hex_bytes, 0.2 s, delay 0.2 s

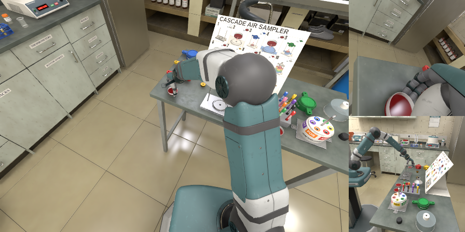R -10 604 606, 0 100 0, -31 0 95, 56, tips 15 8 125, 21 81 126, 4 78 125. Base. Head 12 54. Camera 1419, 0 81 58, 100 0 0

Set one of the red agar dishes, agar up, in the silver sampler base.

8008008008008008007B88017CB8008007D2800800810801800800800800800
